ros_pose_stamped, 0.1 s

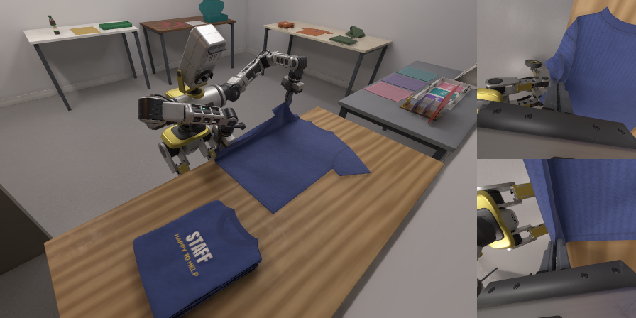R 294 -46 879, -34 1 -94, 94 -1 -34, 5. L 295 430 972, -14 -1 -99, 99 0 -14, 3. Base. Camera 972 -550 1540, -56 51 -65, 66 75 2
right_pose: {position: {x: 0.2941, y: -0.0457, z: 0.8795}, orientation: {x: -0.701, y: -0.692, z: 0.120, w: 0.123}}
right_gripper: {position: 0.0046}
left_pose: {position: {x: 0.2946, y: 0.4304, z: 0.9724}, orientation: {x: -0.705, y: -0.706, z: 0.052, w: 0.046}}
left_gripper: {position: 0.0031}
base: {forward: 0.0000, left: 0.0000, turn_left: 0.000}

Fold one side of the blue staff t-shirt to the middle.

right_pose: {position: {x: 0.3050, y: -0.0468, z: 0.8772}, orientation: {x: -0.697, y: -0.689, z: 0.139, w: 0.144}}
right_gripper: {position: 0.0061}
left_pose: {position: {x: 0.3264, y: 0.4284, z: 0.9683}, orientation: {x: -0.734, y: -0.673, z: 0.068, w: 0.060}}
left_gripper: {position: 0.0000}
